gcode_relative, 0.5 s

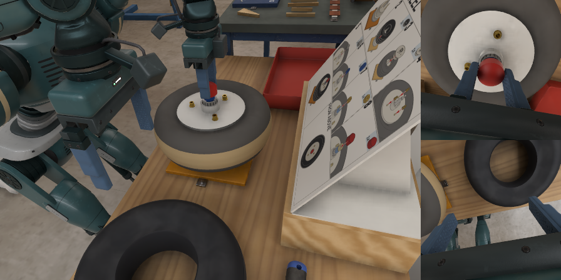R 457 -297 266, 1 -1 -100, 0 -100 1, 110. L 479 -13 194, 0 -1 -100, 0 100 -1, 38. Base. Camera 685 -541 529, -29 70 -65, 95 30 -10

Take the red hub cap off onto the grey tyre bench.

T2 G91 G1 X-2.8 Y14.3 Z32.6 A0.0 B0.0 C0.0 S26.9
